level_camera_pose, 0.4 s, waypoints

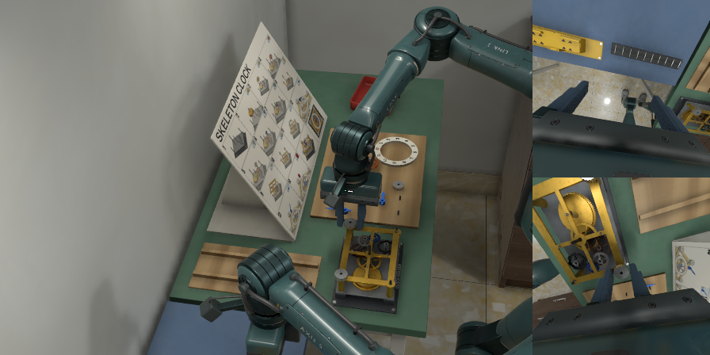R 98 1064 1011, 0 100 0, -97 0 26, 29. L -51 967 634, 0 100 0, 22 0 97, 110. Base. Camera 1139, -4 68 73, 100 7 0
R525766503500600500403500526029 L487742408500600500522500597110 B500500500

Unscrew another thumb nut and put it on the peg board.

R525766503500600500409500458000
